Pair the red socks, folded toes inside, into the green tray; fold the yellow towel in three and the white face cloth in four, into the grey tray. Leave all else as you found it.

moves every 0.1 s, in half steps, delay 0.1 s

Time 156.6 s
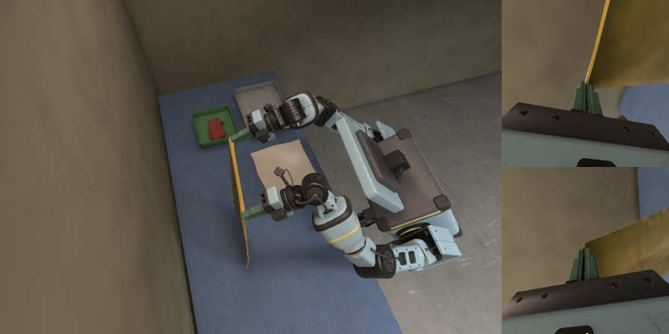C556 R479703415411542485541591507002e563729471 L490703348411542485542591507003e585732322

hold
hold
hold
hold
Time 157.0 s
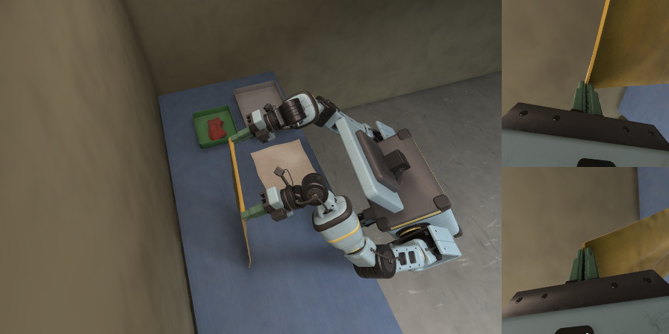C556 R479703415411542485541591507002e563729471 L490703348411542485542591507003e585732322

hold
hold
hold
R521526506502500490500e490512512 L524524502502500490500
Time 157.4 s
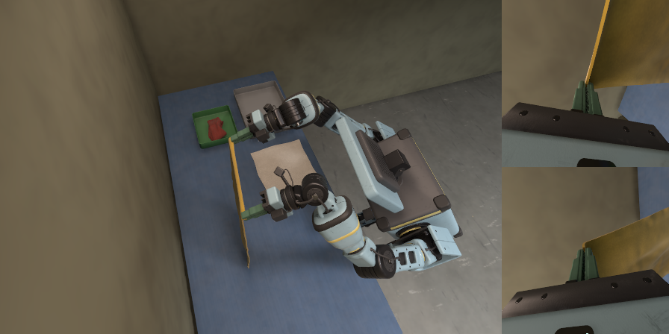C556 R479703415411542485541591507002e563729471 L490703348411542485542591507003e585732322

R547546510504500478500e488516522 L548544507504500480500
R564544516505502474500e495508526 L565544510505500474500
R574532517507502473500 L575534511505500472500
R578530516507500471500 L581530513505500470500
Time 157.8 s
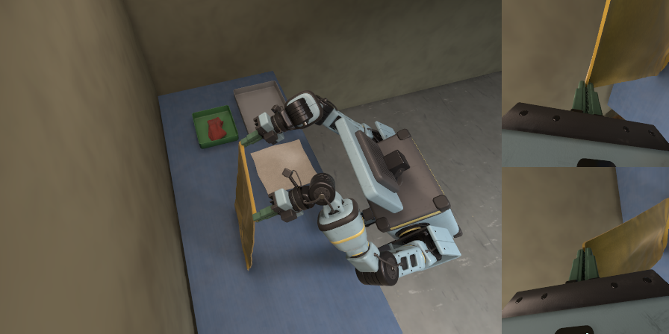C556 R489710417417554486553584509002e561731475 L500710350417554487553584509003e587733318

R578536516506500469500 L579536514506500469500
R576550516506500465500 L577550514506500465500
R576562516507500461500e500502520 L577562514507500461500
R574568515509500459500 L577568512507498459500
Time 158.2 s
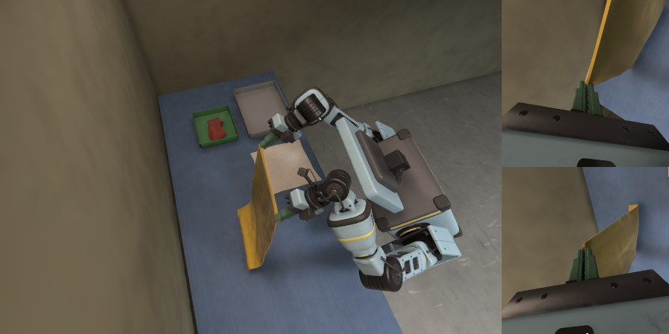C556 R508720420434574488573567512002e562731481 L519720353433574490573568512003e588734313

R572570515509500459500 L573570511508498457500e501508486
R569570514509500459500 L569570512506500456500e513498482
R565570514507500459500 L565568512507500459500e520492479
R563568513507500459500 L565568510507500459500e518496477
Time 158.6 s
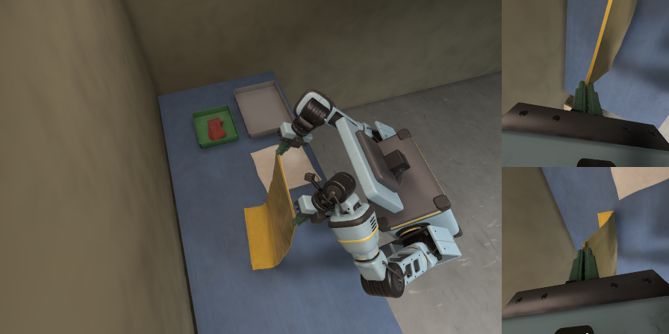C556 R520733422454588492587547515002e561733483 L531733355454588492587547514003e589734310

R563568513509500459500 L565568512507500459500e514502478
R565570514509500461500 L565570512507500459500e510508477
R565574514507500463500e497516528 L565572512507500463500e505518474
R569576514506500467500e492524531 L571576513506500467500e501528470
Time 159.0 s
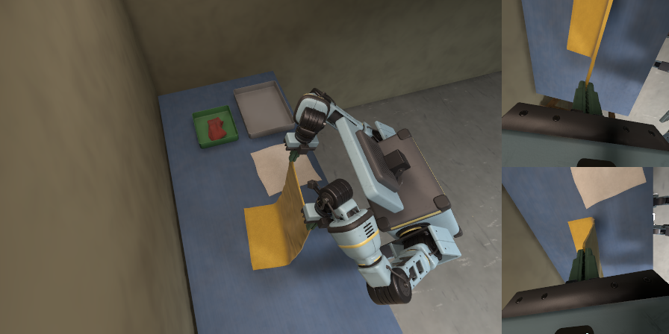C556 R535749424483598497597518516002e561735490 L546749357483598497597518516003e593736304

R572578515505500470500e488532530 L575578513505500470500e502534466
R575580513507500473500e486536530 L575580513505500470500e502536466
R573580513507500473500e487538528 L575580513505500472500e502536468
R572580515505500472500e487538528 L575580513505500472500e504538468
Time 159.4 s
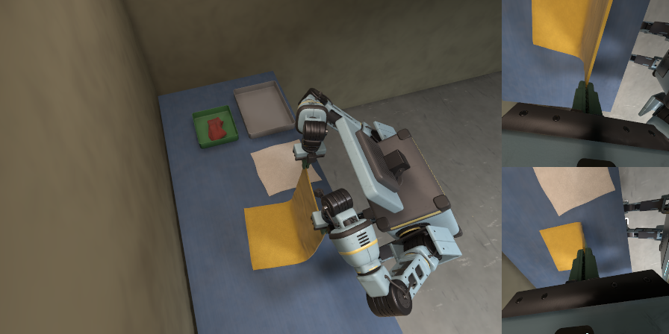C556 R551766427502600500599498516002e559742496 L562766360502600500599498517003e593743297

R572580515505500472500e489540526 L575578513505500472500e501538472
R565572514504500476500e490536521 L567570512505500474500e500536476
R553558510504500480500e491530515 L555558508504502478500e501530482
R533534508502500486500e496518511 L534534504
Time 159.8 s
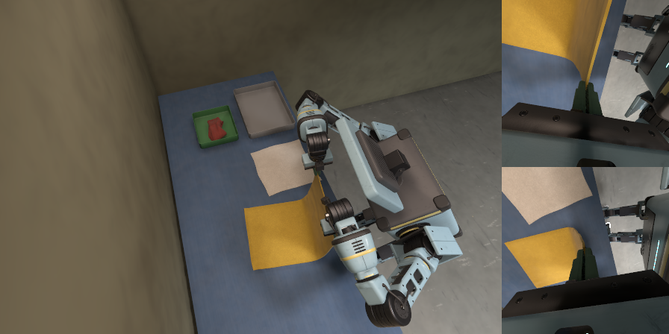C556 R563779429516599502597484516002e557748500 L574779362516599503597483516003e593748293

L514512502
hold
hold
hold
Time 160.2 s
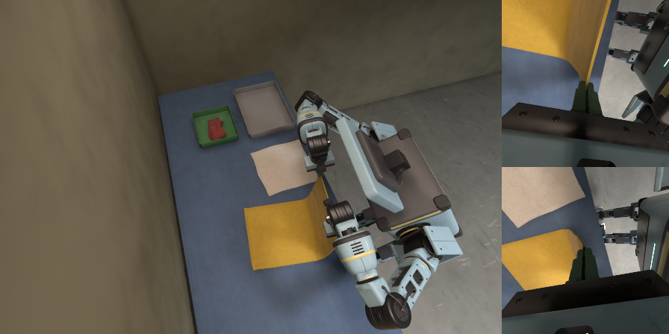C556 R566782429520598503597480516002e557750502 L577782362520598503597480516003e594750291

hold
hold
hold
hold
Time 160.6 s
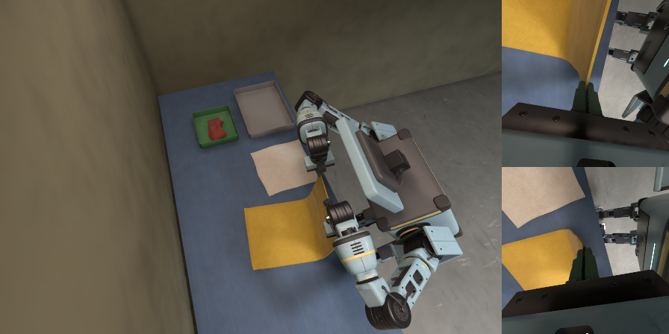C556 R566782429520598503597480516002e557750502 L577782362520598503597480516003e594750291

hold
hold
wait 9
R502532500499500504500 L502532502499500504500
R502564502501500508500 L501564504499500508500
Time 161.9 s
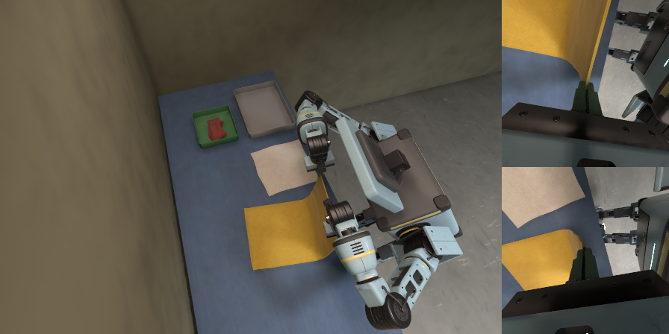C556 R566782429520598503597480516002e557750502 L577783362519598503597480516003e594750291

R501582506500500510500 L503580505498500510500
R499580504498500512500 L501580504498500512500
R489576502498502512500e497530516 L491576503498500510500e496528489
R476566500498502510500e496526511 L476566498499500508500e495526495
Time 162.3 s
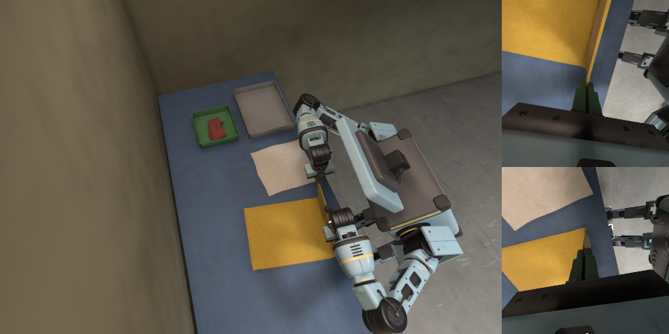C556 R566799430512599502598488516002e555757505 L577799363512599501598488516003e593757289

R450546493e494524501 L451546491499500506500e490524498
R429526489 L431528488e487518506
R421522486500500498500 L421524486500500498500
R425530487501500494500 L423532486501500494500
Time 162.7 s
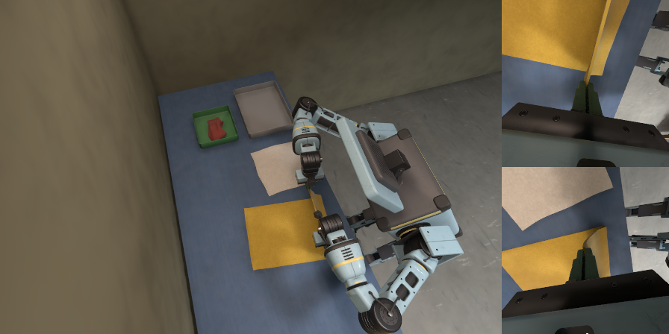C556 R554808429509600502598491516002e554762505 L566808361509600501598491516003e591762289

R427542487502500488500 L428542485502500488500
R431550490502500486500 L431550486502500486500
R441550489502500488500 L443550490502500488500
R453548492501500492500 L455548492501500494500
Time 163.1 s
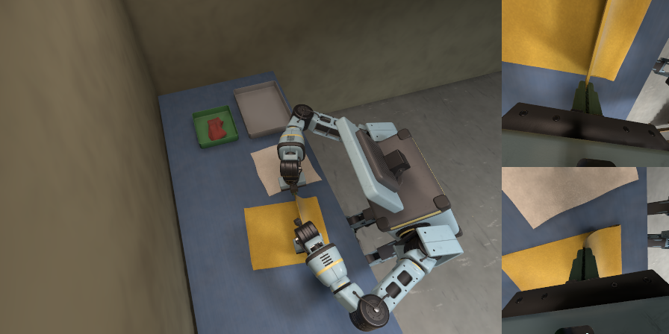C556 R538819426519598503597481515002e549770498 L549819359519598503597481516003e584770294

R465544494500500498500 L465544492e488516512
R470542495500500502500 L473544493
R474542495499500504500 L474542495500500502500
R476546496 L476544496499500504500
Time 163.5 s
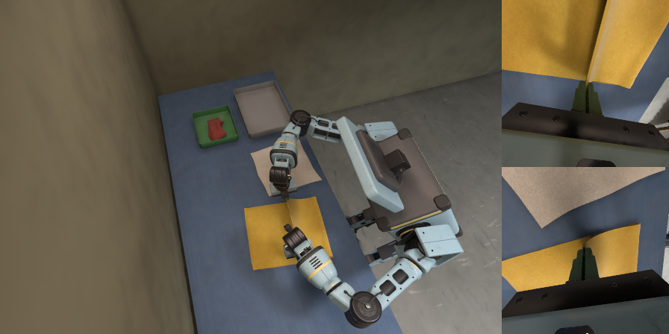C556 R532827425519598503597481516002e548774496 L543827358519598503597481516003e582773296

R478544496500500502500 L478544496
R478540496500500502514 L481542494500500502514
R482524497 L482524497
R486506498500500500517e497494491 L486506498500500500518
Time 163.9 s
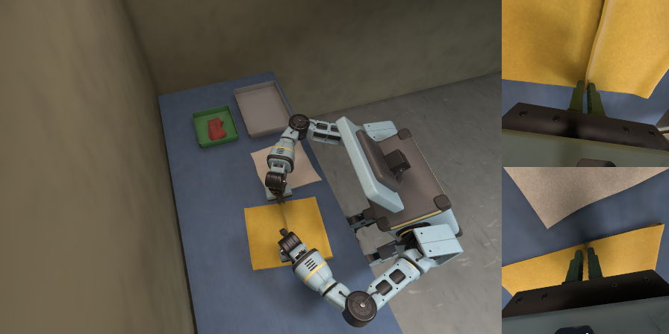C556 R527836424518598503597482516016e547779494 L538836357517598503597482516017e580779298

R488494498 L488494498
R488490498500500502509 L486492498500500500509
R484486497 L484486499e494484509
R482478497500500500500 L484478497e494482509
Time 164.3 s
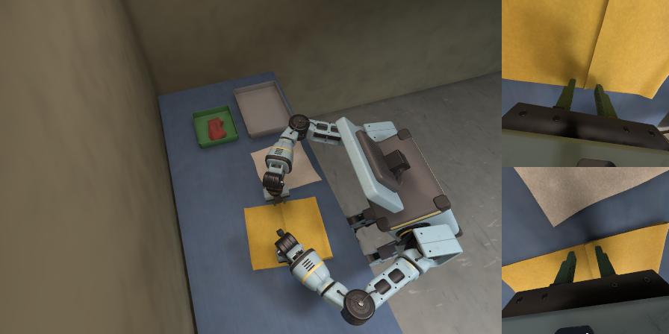C556 R524835424517599503597483516036e547777492 L535835356518598503597482516036e579778299

R484462497 L484460497
R482450497500500500504 L480450496500500502504
R453452488499500504500 L448452495499500506500
R418466479498500510500 L412462490498500510500
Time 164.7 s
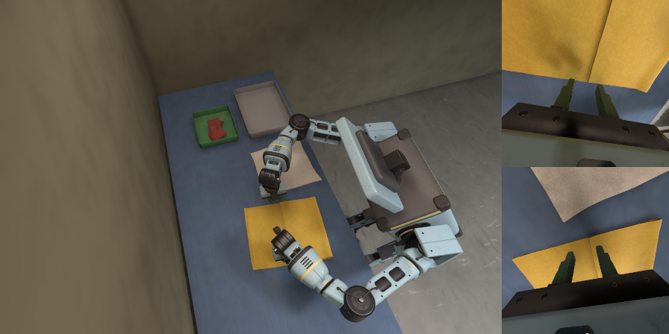C556 R518825423516599503597484516040e546773489 L529825356516599503597484516040e577774303

R399476474498500512500 L394470489498500510500e464482565
R399476474498500512500 L394472489498500512500e467478569
R413476476498500510500 L406472489498500512500e469488570
R432482482499500508500 L424478490496500509500e476494567
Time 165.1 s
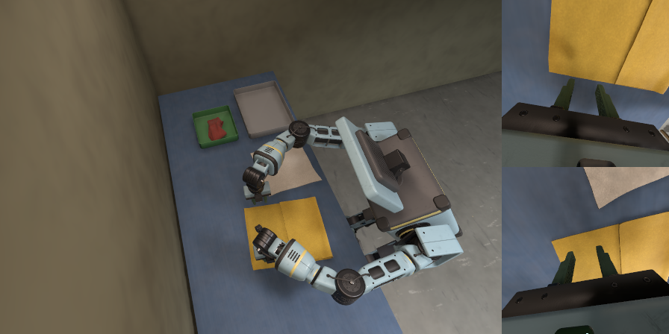C556 R499821418509600501598490516040e545771477 L509820354509600502598491516040e572771313

R459492489499500506500 L456488494
L484494499499500504500
hold
hold
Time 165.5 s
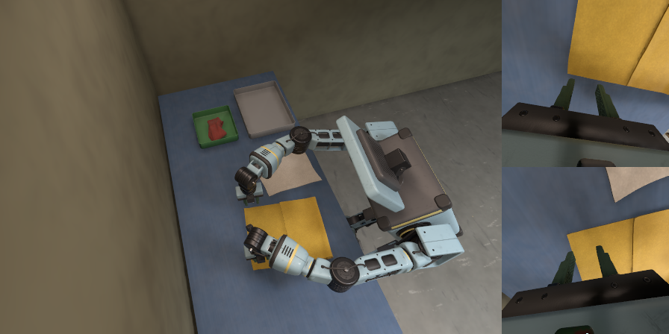C556 R492819416507600501598493516040e545770468 L502818353507600501599493516040e569770323

hold
hold
R480526500 L478524496
R464552500500502500500 L459550493
R460568499 L454566494500502500500
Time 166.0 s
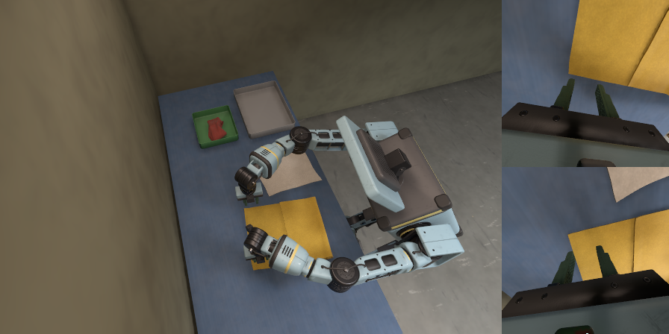C556 R489822416506600501599494516040e545773464 L499821353506600501599494516040e567773328

R464568500 L463566493
R478560500 L476560496
R492550501 L490554498
R498540500 L498544500
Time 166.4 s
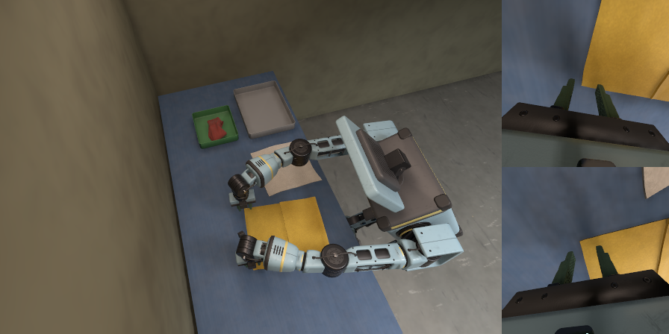C556 R483836416507600501599493515040e546780456 L492834352506600501599494515040e565780340

R500534500500502500486 L500534500498500500487
R504520499 L504520501500500498500
R510506502501500496477 L511508504501500496474
R514504502501498494500 L514506502501500494500
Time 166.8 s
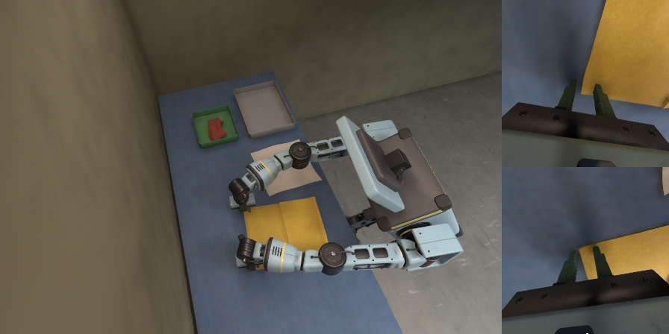C556 R484841416507600501599493514026e546782456 L492839352507600501599493515027e565783340

R514506502501500494493 L514508501501500494493
R516504503501500496494 L516508503501500496494
R516506503 L516508503
R510504502 L512506502
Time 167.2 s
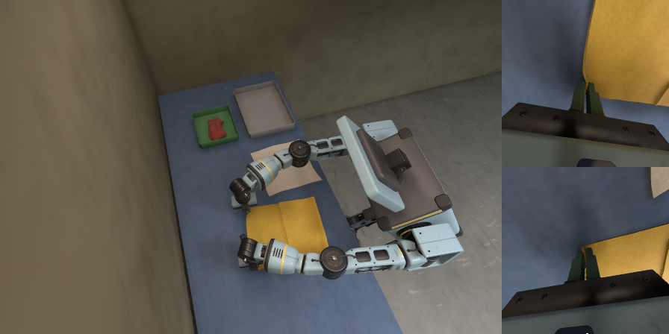C556 R487841417510600501598490515005e545782459 L495839352510600502598490515006e565783336

hold
R502504500 L502506500500500498490
hold
hold
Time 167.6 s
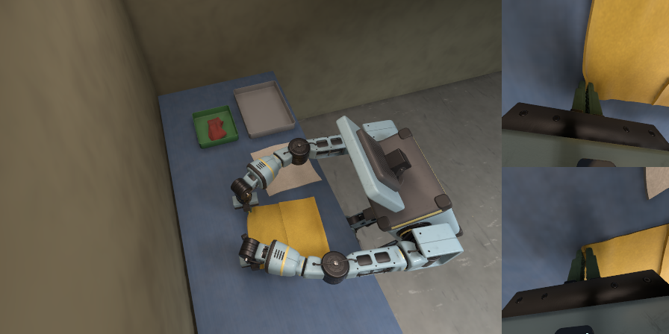C556 R488841417510599501598490515005e545782461 L496839353510599502598490515003e566783333

R514472502 L516476503e508476469
R530442505500500500500 L530446505500500502500e513462439
R539424509499500504495 L542428505e518456432
R547426508 L551426509
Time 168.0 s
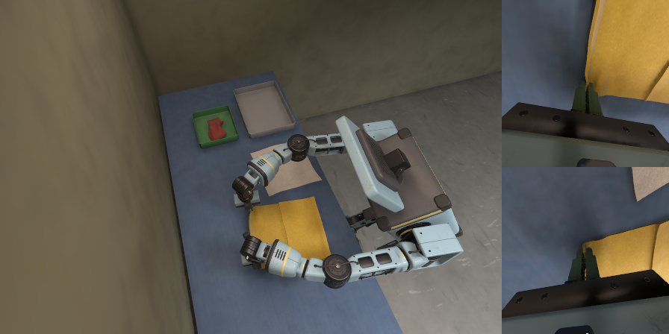C556 R492833418509600502598490515004e544776470 L500832353509600501598491515003e568776323

R553428510500500502500 L557430508500500500500
R559436511 L561438509500500502500
R565442512500500502500 L569444510
R571450513500500502500 L575450511500500500500
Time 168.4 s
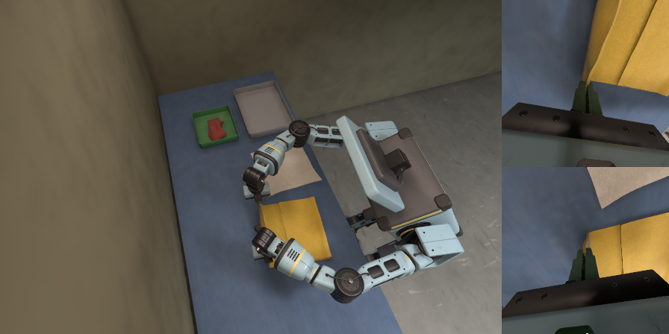C556 R502820419507600501599492515002e545771479 L511819355507600501599493515003e572771313

R574458515 L579458514500500502500
R577468514500500502500 L581468515e532476457
R581478515e514482545 L585478513e532476459
R585488515500500502500e515482543 L587488514500500500500
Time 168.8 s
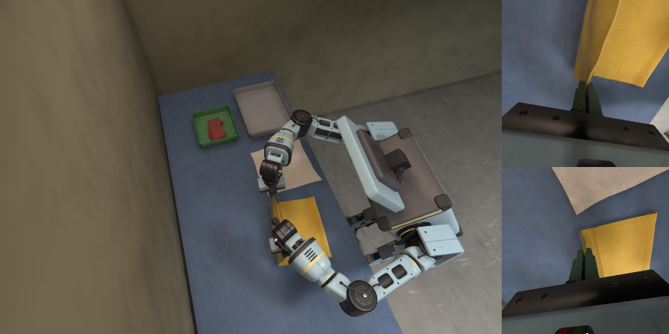C556 R518811422505600501599495515002e548766490 L527811357505600501599495515003e579766302

R583496513 L587498514500500502500
R583510513500500500500 L587510514500500502500
R579520514500500502500 L585522515
R577530514 L583532515500500500500
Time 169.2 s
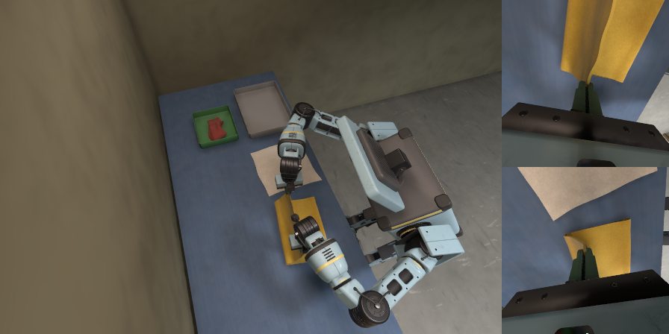C556 R536811425504600500599496515002e551764499 L546810360503600500599497515003e585765294

R573542511500500502500 L579542514500500502500
R567550510 L571550511e516514479
R555554510500500502500e502516511 L561554509500500502500
R545554508500500502500 L550554507
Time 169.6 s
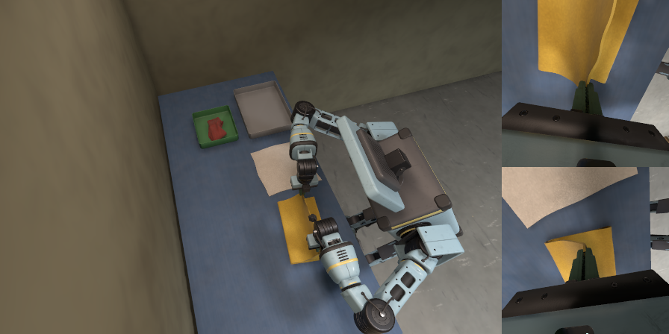C556 R553820427502600500599498515002e552769505 L564820362502600500599498515003e589769289

R535550506500500502500 L539550507
R528546505 L530546505500500500500
R522542504500500502500 L524542504500500502500
R518540503500500502533 L520538504500500502533
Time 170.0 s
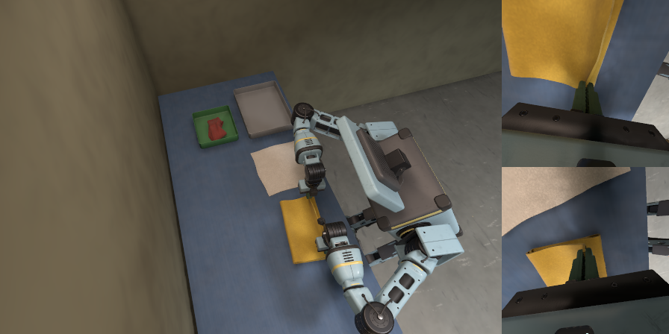C556 R561831428501600500599499515002e552773505 L572831364501600500599499515003e589774288

R512524502 L514524501
R508506501 L508506501
R506496501 L504496501
R506492501 L506492501
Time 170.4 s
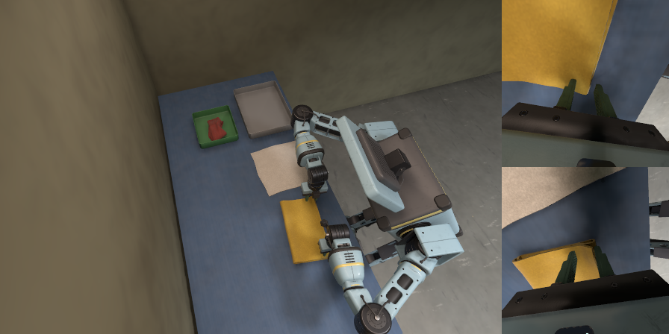C556 R563835429500600500599500515035e552775505 L575835364500600500599500515036e589776288

R512486502 L512486502
R518478503 L518478503
R518460503 L518462503
R516446501500500500530e502462498 L512446502500500500530
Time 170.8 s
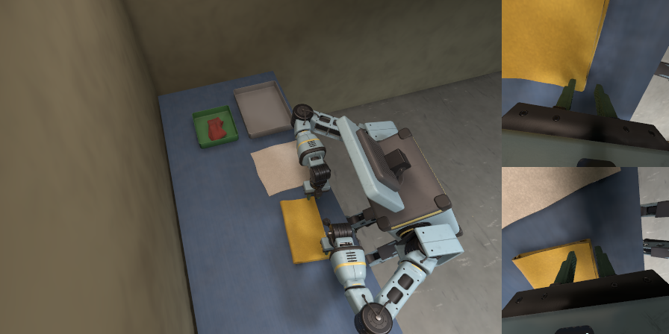C556 R566831429500600500599500515035e552772505 L578831364500600500599500515036e589773288

R509440494 L499440508
R504444487 L486444512
R502466488 L486466510
hold
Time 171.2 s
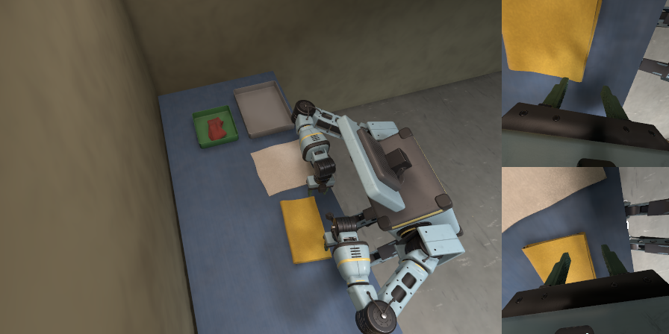C556 R568819428500600500599500515065e552765503 L577819366500600500599500515066e589767290

hold
L500500500
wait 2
R494528499499502508500 L491526494499502508500
R488558498499504514500 L483552491498504514500
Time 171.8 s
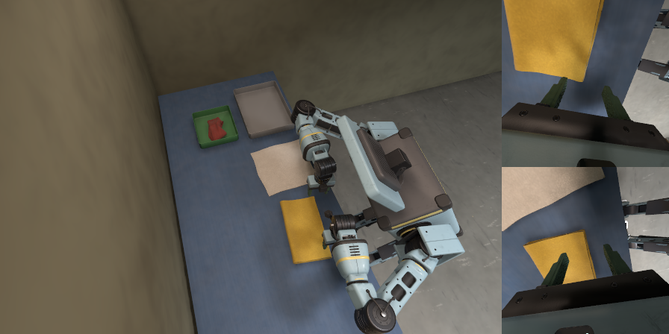C556 R567821427498600499599502514065e552766503 L576820366498600499599502515066e588768290

R488570498499504514500 L485564491498504514500
R492568499498502512500 L489562494500504512500
R496558499 L494554497
R500546500 L498546498500500502500
